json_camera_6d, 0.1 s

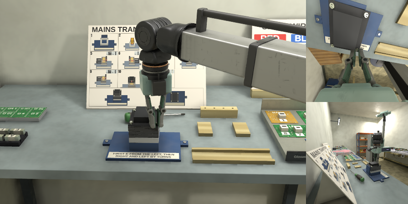R 8 49 866, 2 91 41, 98 -10 18, 7. Base. Camera 505, -2 -91 -41
{"arm": {"position": [0.008, 0.049, 0.866], "rotation": [-0.205, -0.402, 0.892, 0.978, -0.103, 0.179], "gripper": 0.007}, "base": [0.000, 0.000, 0.000]}

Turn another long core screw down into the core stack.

{"arm": {"position": [0.008, 0.049, 0.867], "rotation": [-0.163, -0.406, 0.899, 0.986, -0.086, 0.140], "gripper": 0.023}, "base": [0.000, 0.000, 0.000]}
